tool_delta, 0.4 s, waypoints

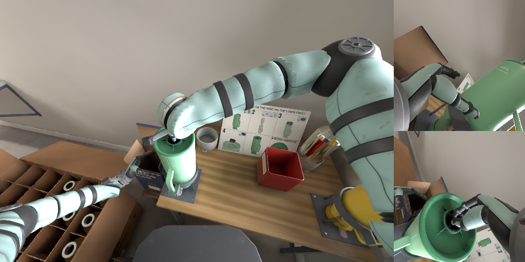R -76 371 299, -1 100 -1, -31 0 95, 0, tips 14 34 104, 20 46 105, 4 46 105. L -205 552 308, 95 -31 -5, -3 5 -100, 81, tips 13 11 103, 17 -85 105, 3 -90 105. Base. Head 0 45. Camera 736, 0 75 66, 100 0 0

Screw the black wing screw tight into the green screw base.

R501501502499500592500t503525487i497485493m500491496 L500500499t500499500i500496499m500499500 B500500500
